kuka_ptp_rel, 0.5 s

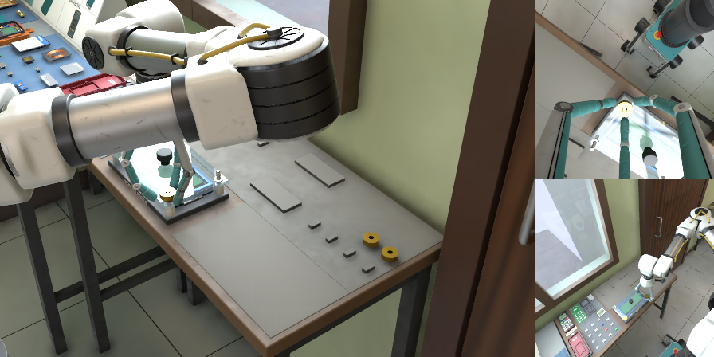R joints 112 33 -105 141 93 -76 3, 390 -27 58, 1 0 -100, -22 98 0, 34, tips 0 -23 200, 21 12 200, -21 12 200. Torso joints 265. Base. Camera 42 -926 782, 42 69 -59, 86 -51 1

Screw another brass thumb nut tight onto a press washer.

PTP_REL {A1 -0.73, A2 0.01, A3 0.69, A4 -0.07, A5 -0.18, A6 -0.70, A7 -64.24}
GRIP(35.0)
SET_thumb({thumb_x 0.0, thumb_y -1.1, thumb_z 0.0})
